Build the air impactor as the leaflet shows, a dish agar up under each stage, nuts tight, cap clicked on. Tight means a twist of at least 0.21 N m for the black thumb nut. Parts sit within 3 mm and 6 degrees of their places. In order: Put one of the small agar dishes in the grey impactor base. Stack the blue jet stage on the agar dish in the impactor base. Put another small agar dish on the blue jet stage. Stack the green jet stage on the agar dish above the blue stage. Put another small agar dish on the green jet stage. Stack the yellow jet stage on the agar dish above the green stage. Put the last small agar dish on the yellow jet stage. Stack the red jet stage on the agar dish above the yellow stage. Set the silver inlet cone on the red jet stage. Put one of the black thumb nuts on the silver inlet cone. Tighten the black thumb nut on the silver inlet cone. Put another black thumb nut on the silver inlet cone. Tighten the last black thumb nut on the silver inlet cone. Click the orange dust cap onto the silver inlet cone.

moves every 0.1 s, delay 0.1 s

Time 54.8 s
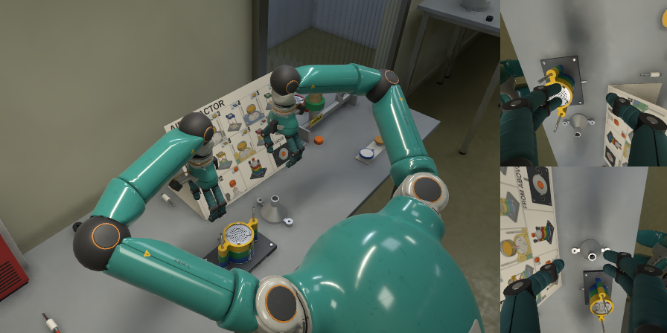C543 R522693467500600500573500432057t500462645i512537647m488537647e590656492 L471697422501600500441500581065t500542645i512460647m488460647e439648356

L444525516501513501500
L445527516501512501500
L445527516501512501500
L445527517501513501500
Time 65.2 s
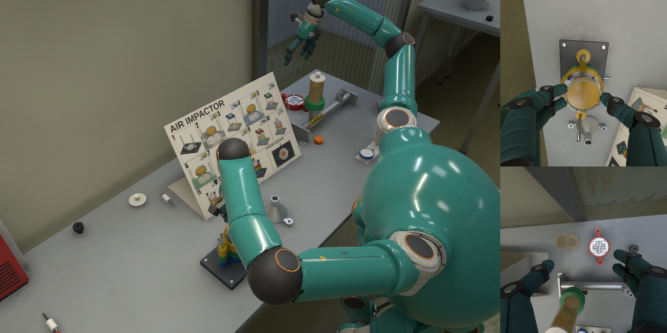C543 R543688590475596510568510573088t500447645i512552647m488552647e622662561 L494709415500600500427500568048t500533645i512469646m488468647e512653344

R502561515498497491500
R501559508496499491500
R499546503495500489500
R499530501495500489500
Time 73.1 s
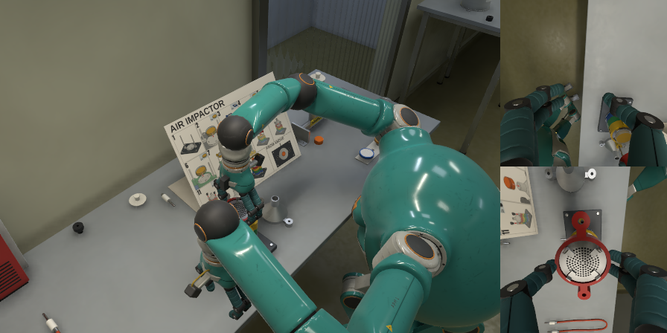C543 R493693417500600500573500432072t500453645i512543646m488542647e532651478 L489693357500600500426500568058t500538645i512464646m488463647e539659308

hold
R501500500
hold
hold
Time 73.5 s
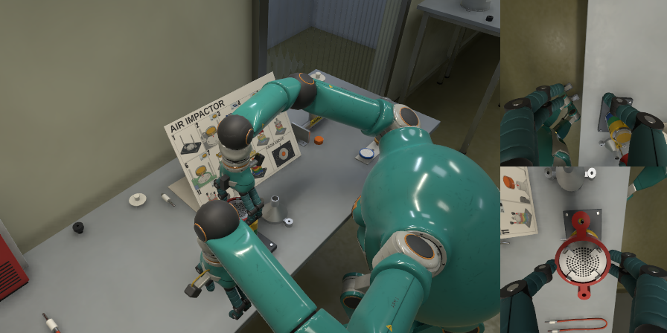C543 R493693417500600500573500432072t500453645i512543646m488542647e532651479 L489693357500600500426500568058t500538645i512464646m488463647e539659308

hold
R500505499
R500512498500499500500
R501515498
R501515499
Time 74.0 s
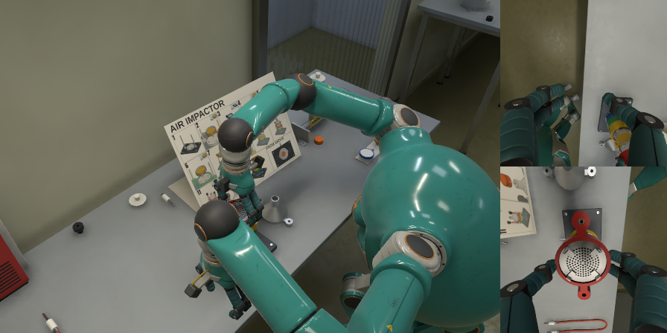C543 R493696416500600500574500432072t500453645i512543646m488542647e531652479 L489693357500600500426500568058t500538645i512464646m488463647e539659308

R500519500
R500524501
R500523500
R501518500
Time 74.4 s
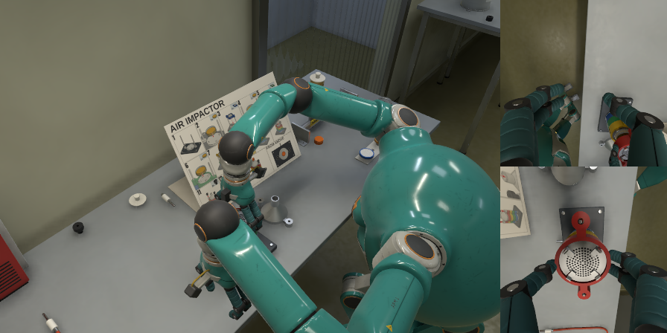C543 R493705416500600500574500433072t500453645i512543646m488542647e530656481 L489693357500600500426500568058t500538645i512464646m488463647e539659308

R501513500
R500509500
R500505500
hold
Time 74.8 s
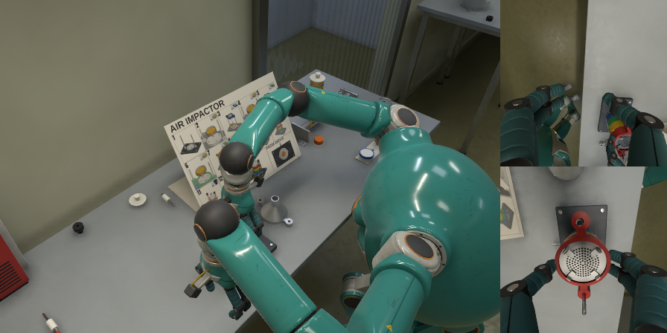C543 R493711416500600500574500433072t500453645i512543646m488542647e529659482 L489693357500600500426500568058t500538645i512464646m488463647e539659308

hold
Rt500511499i500492499m500491499
Rt500504500i500497500m500497500
Rt500499500i500501500m500501500
Rt500498500i500502500m500502500
R500500500t500497500i500503500m500503500
R500497500t500497500i500504500m500504500
R500488500t500497500
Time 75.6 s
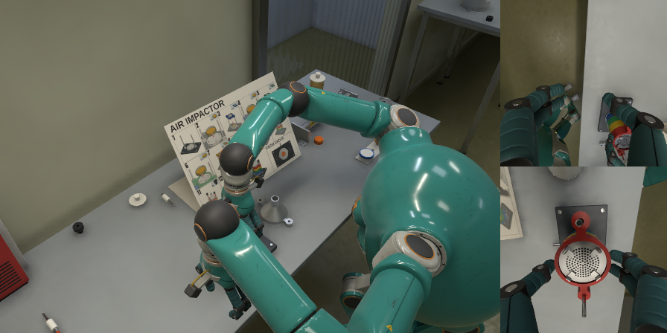C543 R493711416500600500574500433078t500450645i512546646m488545647e529659482 L489693357500600500426500568058t500538645i512464646m488463647e539659308

R501476502t500500501i500503500m500504500 L500500501
R502463512t500501500 L503500510500496500500
R505454524 L507500523500490500500t500496500i500504500m500504500
R508458541i500501500e512475534 L512500540500482500500t500488500i500511500m500512500
